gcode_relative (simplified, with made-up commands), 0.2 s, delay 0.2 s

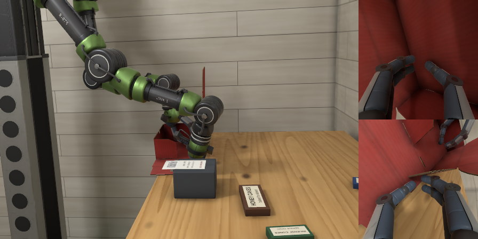R 566 -185 806, -9 80 -59, 37 58 73, 11, tips 0 -13 145, 12 14 147, -12 14 146. L 518 48 814, 59 -27 -76, -69 32 -65, 20, tips 0 23 148, 12 -15 146, -12 -14 146. Base. Camera 673 -1434 1187, -13 97 -19, 99 12 -4

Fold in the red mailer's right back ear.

T1 G91 G1 X-1.6 Y-0.5 Z0.1 A0.0 B0.0 C0.0 S22.1
T1 M100 (thumb) 0.0 -1.1 0.1
T2 G91 G1 X-0.6 Y-1.0 Z-5.1 A0.0 B0.0 C0.0 S32.0
T2 M100 (thumb) 0.0 -4.7 0.2
